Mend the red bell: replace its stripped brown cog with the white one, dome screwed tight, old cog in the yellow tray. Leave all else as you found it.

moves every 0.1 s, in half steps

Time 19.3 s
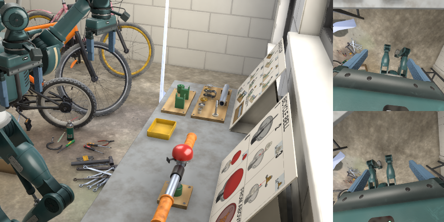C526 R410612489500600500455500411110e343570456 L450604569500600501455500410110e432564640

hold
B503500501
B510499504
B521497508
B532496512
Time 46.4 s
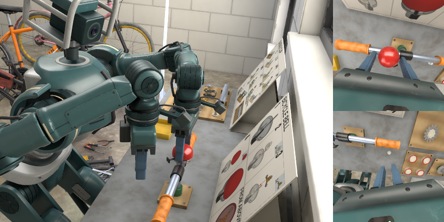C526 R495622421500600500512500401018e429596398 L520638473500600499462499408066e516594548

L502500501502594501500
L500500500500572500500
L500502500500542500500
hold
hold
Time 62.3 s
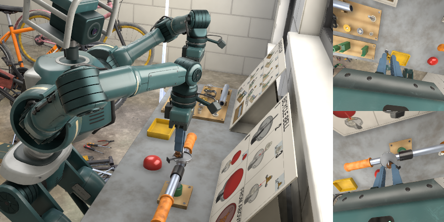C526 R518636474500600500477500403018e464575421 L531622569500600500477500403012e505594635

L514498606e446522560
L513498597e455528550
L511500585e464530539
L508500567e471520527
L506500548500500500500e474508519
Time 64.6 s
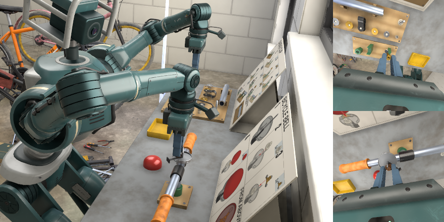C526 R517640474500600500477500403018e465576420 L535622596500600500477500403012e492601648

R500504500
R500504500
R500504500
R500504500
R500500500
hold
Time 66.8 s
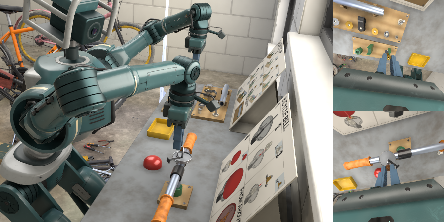C526 R517633474500600500477500403012e464575420 L535622596500600500477500403012e492601648

R498448514
R494458539e505472530
R492476564
R489494587
R488504599
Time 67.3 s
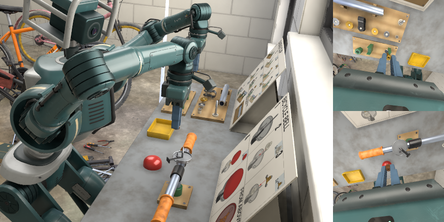C526 R515626489500600500477500403012e467569429 L535622596500600500477500403012e492601648

R487510607e534476569
R485510611e532476577
R484510613e533480581
R485510611e533486586
R487510612e530490589
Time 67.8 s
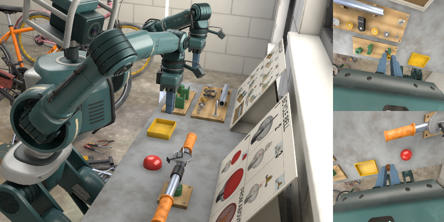C526 R511629518500600500477500403012e476563450 L535622596500600500477500403012e492601648

R487510612e526496592
R486514614e523500595
R486522609e518508595
R488546595e520516585
R490570574
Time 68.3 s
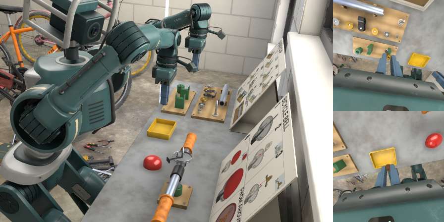C526 R507636546500600500477500403012e481564475 L535622596500600500477500403012e492601648

R496586544
R498588519
R501574503
R501552498e509514510
R501528498
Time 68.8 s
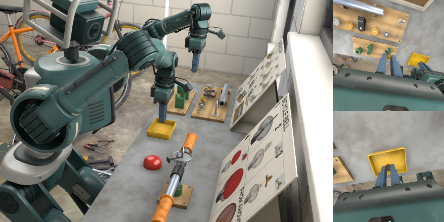C526 R507655550500600500477500403012e487571483 L535622596500600500477500403012e492601648

hold
hold
hold
R502514501
R502526501
R500530500
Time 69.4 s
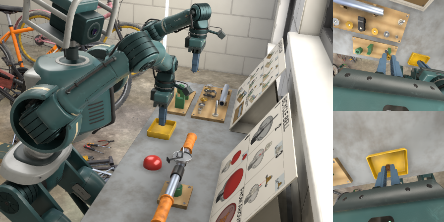C526 R507658550500600500477500403012e487572484 L535622596500600500477500403012e492601648

R500524500
R500514500
hold
hold
hold
R502502501
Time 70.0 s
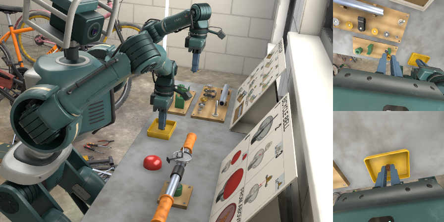C526 R507661550500600500477500403012e488574484 L535622596500600500477500403012e492601648

R502504501
R500506500
R500504500
R500504500
R500506500
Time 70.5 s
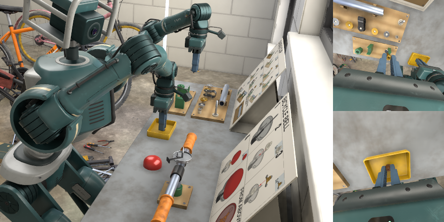C526 R507662550500600500477500403012e489574484 L535622596500600500477500403012e492601648

R500506500
R500506500
R500500500
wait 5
R500500500500500500510
R500500500500500500507
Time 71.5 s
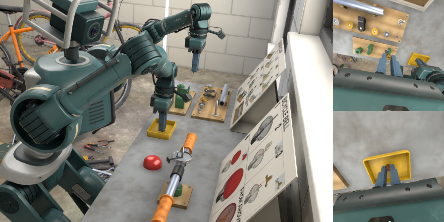C526 R507663550500600500477500403015e489574484 L535622596500600500477500403012e492601648

hold
hold
R500496500
R500480500
R500460500
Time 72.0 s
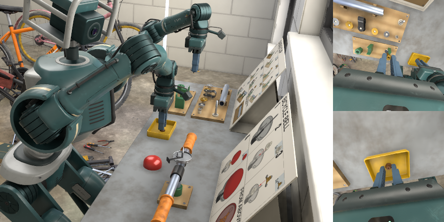C526 R507660550500600500477500403019e489574484 L535622596500600500477500403012e492601648

R499438493
R497426481
R493436451e475466446
R487458418e474466424
R484480400e474474408
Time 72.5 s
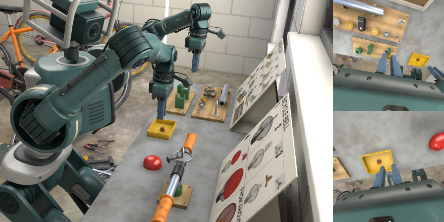C526 R505645538500600501477501403019e483566472 L535622596500600499477499403012e492601648

R485494393e474484404
R485500393e469492404
R485498393498500499500
R484500391
R484500391e454508404
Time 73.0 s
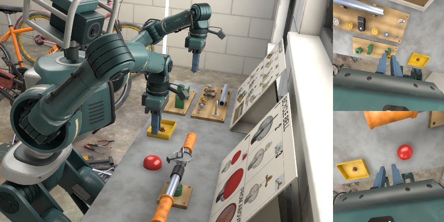C526 R501645509501600501477501403019e475565446 L535622596500600499477499403012e492601648

R484500391e446512407
R485498393e443520410
R485500393e437528412
R485500392e431532416
R484500391e428540419
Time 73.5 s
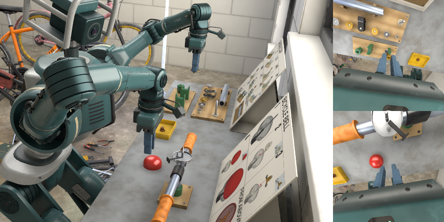C526 R497645481501600501477501403019e459571421 L535622596500600499477499403012e492601648

R485498392e427546427
R490500391
R494502391e436572436
R498502388e442576447
R500502389e440568457
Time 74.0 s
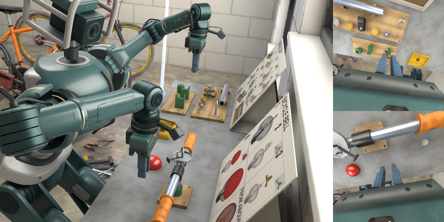C526 R495645452500600501477501403019e440587403 L535622596500600500477500403012e492601648

R500502389e444560469
R499502391
R499508391
R500516398
R501536422
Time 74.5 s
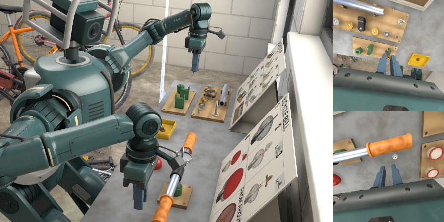C526 R495647425501600501477501403019e427603396 L535622596500600500477500403012e492601648

R502554451
R502554475
R502542490e497522497
R501522498e499516497
hold
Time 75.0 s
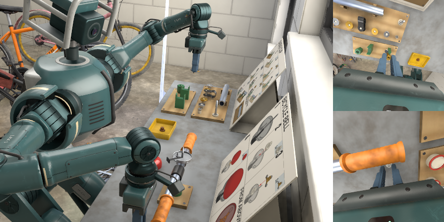C526 R495658421500600500478500403019e424610395 L535622596500600500477500403012e492601648

R500500500500502500500
hold
R500500500
R500502500
R500512500
R499522497
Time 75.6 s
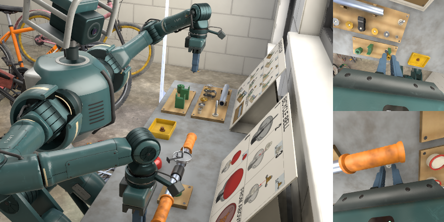C526 R495659421500600500477500403019e424610395 L535622596500600500477500403012e492601648

R499524497
R500518500
R500510500
hold
hold
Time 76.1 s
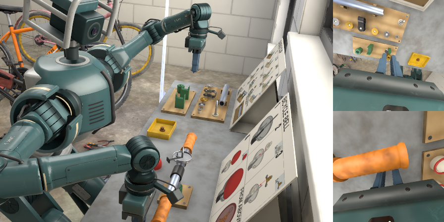C526 R495663420500600500477500403019e424611395 L535622596500600500477500403012e492601648

hold
R500500500
R500502500
R500504500
R500506500
hold
R500504500
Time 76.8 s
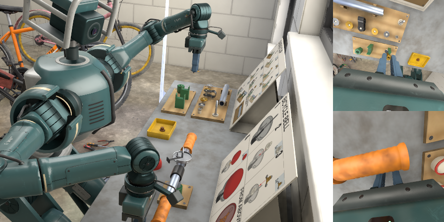C526 R495664420500600500477500403019e424612395 L535622596500600500477500403012e492601648

R500504500
R500500500
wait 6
R500498500499500502481
hold
hold
hold
hold
hold
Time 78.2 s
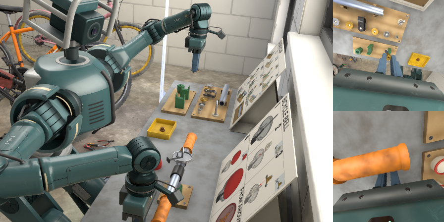C526 R495663420499600500477499403011e424611395 L535622596500600500477500403012e492601648

R499486502
R499472502
R500454500
R500440500
R500422500
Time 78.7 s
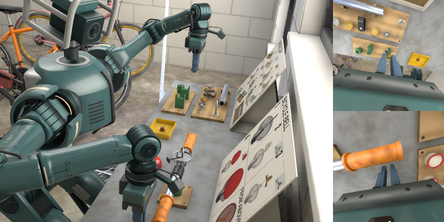C526 R495655420500600500477500403011e425609395 L535622596500600500477500403012e492601648

R501408503
R506400516500498500500
R513402531e531442513
R525422559e544432519
R535446582e556430526
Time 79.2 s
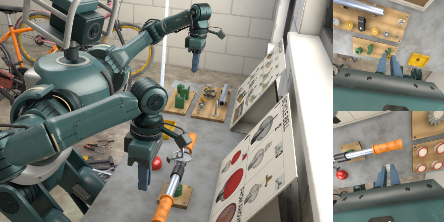C526 R498630427500600499477499403011e432597398 L535622596500600500477500403012e492601648

R543470599
R546482602
R546490602
R544490601e567450546
R542490596e563454551
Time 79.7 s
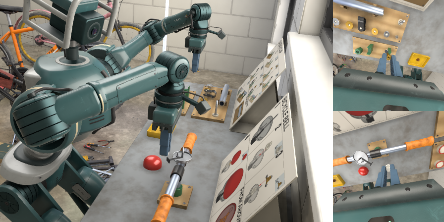C526 R509625454499600499477499403011e451582408 L535622596500600500477500403012e492601648

R538492588e559462551
R534500578e553474544
R529510565e544484539
R520526545e532496522
R511542524e520508509
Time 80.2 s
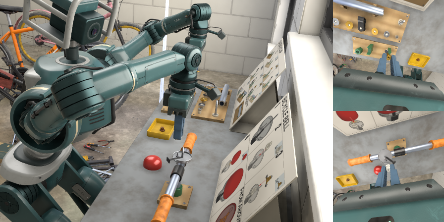C526 R517627473500600499477499403011e464576420 L535622596500600500477500403012e492601648

R505544509e512512498
R502540501e507512494
R500530500
R500522500
hold
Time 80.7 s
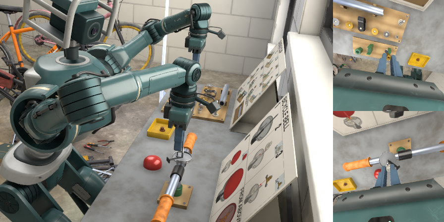C526 R518636474500600500477500403011e466578419 L535622596500600500477500403012e492601648

hold
hold
R500502500
R501504498
R499506497
R498506499
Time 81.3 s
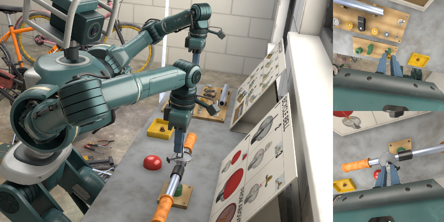C526 R518637474500600500477500403011e466579419 L535622596500600500477500403012e492601648

R500506500
R500508500
R500508500
R500506500
R500506500
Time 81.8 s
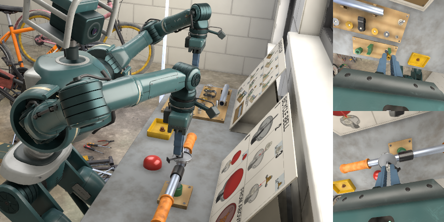C526 R517639474500600500477500403011e466579418 L535622596500600500477500403012e492601648

R500508500
R500508500
R500506500
R500504500
hold
hold
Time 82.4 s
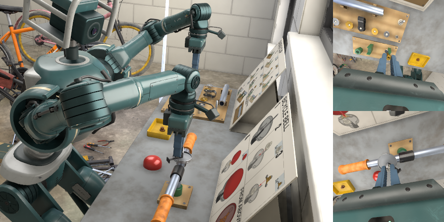C526 R517640474500600500477500403011e467580418 L535622596500600500477500403012e492601648

R500502500500500500510 L497500481
R500500500500500500508 L494500458
R500484500 L492498433
R500462500500500500540 L491498418
R498438499500500500540 L488498406
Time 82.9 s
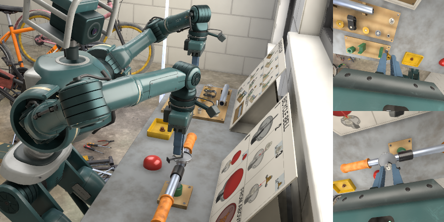C526 R517637474500600500477500403024e466579419 L533622583500600500477500403012e497596643

R495426491500500500540e480476507 L486500396e541458446
R482440460500500500540e461488485 L485500392e540454437
R468462428500500500540e443508460 L485498392e541458430
R459482408502500501540e433526448 L485498392e539462423
R456492405500500500540e430534446 L485498392e537464418
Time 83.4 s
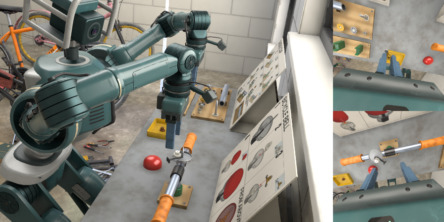C526 R512624461500600500477500403069e455579412 L529622555500600500477500403012e508585625

R457496403500500500540e432540451 L487498392e532468414
R457496403500500500532e433542458 L487498392e530472410
R457496403e435544464 L487500392e523474405
R457496408e439544470 L486500394
R461498414 L486500394
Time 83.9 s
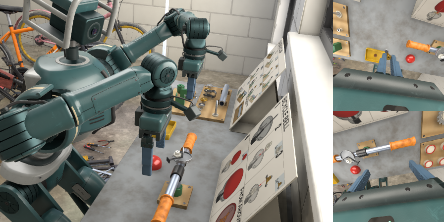C526 R501622435500600501477501403110e437590401 L526621527500600500477500403012e516578601

R465498424 L487498392
R473496441 L485498392
R481496457 L485498393e492490397
R491498476 L488500397e485492398
L488500401
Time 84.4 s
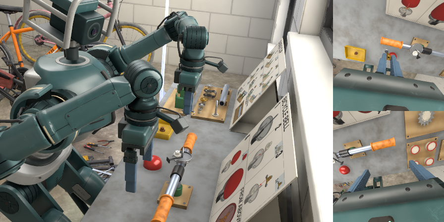C526 R494622421500600500477501403110e429598398 L523621499499600500477500403012e515576573

L489500408
L490500415
L491502424
L493506434
L494518452
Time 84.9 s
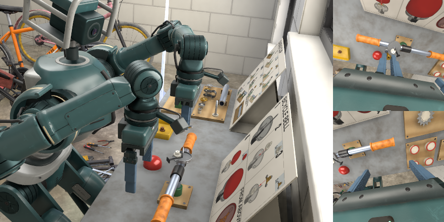C526 R494622421500600500477500403110e430597398 L520622477499600500477500403012e510579551

L498532469
L500538485
L500534496
L500526500
L502520501
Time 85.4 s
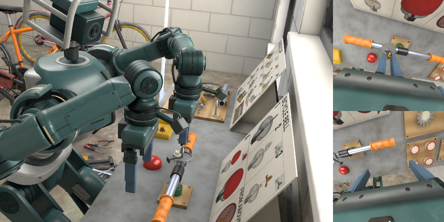C526 R495622421500600500477500403110e430597398 L519630473500600499477499403012e510583547

hold
hold
hold
L500502500
L500504500
L500506500
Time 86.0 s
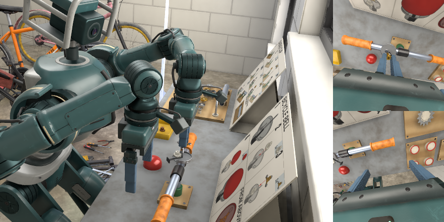C526 R495622421500600500477500403110e430597398 L520632473500600499477499403012e511584548

L500506500
L500508500
L500508500
L500506500
L500506500
